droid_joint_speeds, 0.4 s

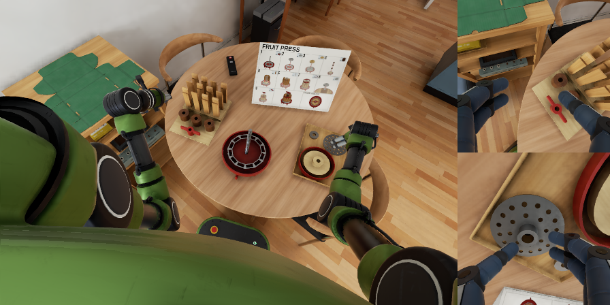R joints 13 23 66 -17 -50 -132, 676 -359 782, 18 17 -97, -65 76 1, 38, tips 0 -28 145, 12 27 146, -12 27 146. L joints 34 -2 130 33 -88 99, 488 439 999, 40 40 -82, 70 -71 0, 65, tips 0 41 145, 12 -41 147, -12 -41 147. Torso joints 635. Base. Camera 92 18 1619, 41 12 -91, 29 -96 0

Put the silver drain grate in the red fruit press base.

[0.00, 0.00, 0.00, 0.00, 0.01, 0.00, 0.69, 0.000, 0.000, 0.000, 0.000, 0.000, 0.000, 0.000, 0.000, 0.000, 0.00, 0.00, 0.00, 0.00, 0.00, 0.00, 0.48, 0.000, 0.000, 0.000, 0.000, 0.000, 0.000, 0.000, 0.000, 0.000, 0.000, 0.000, 0.000, 0.000]
